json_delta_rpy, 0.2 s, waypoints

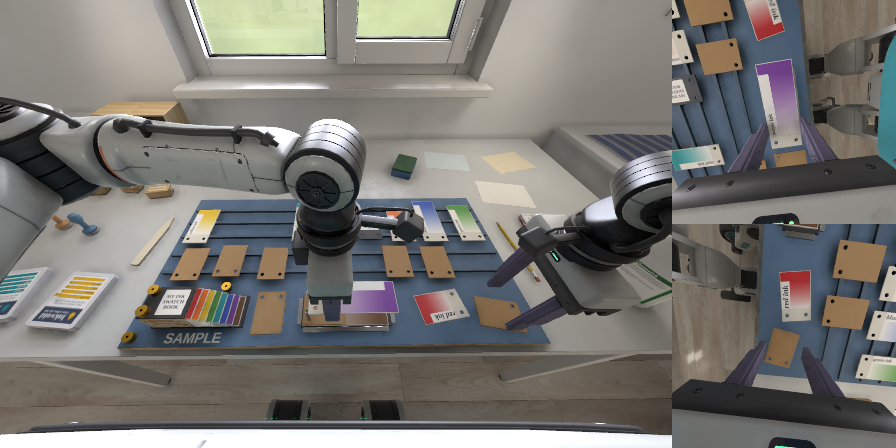R 309 -306 62, 0 0 -100, 100 -3 0, 66. L 311 6 87, -1 -1 -100, -100 -1 1, 57. Base. Head 0 49. Camera 148 0 457, 66 0 -75, 0 -100 0

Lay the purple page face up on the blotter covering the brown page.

{"right": {"position": {"x": -0.1, "y": -12.2, "z": 0.0}, "rotation": {"roll": 0.0, "pitch": 0.0, "yaw": -7.3}}, "left": {"position": {"x": 0.3, "y": 0.2, "z": 0.0}, "rotation": {"roll": 0.1, "pitch": 0.0, "yaw": 0.8}, "grip": 0.42}}
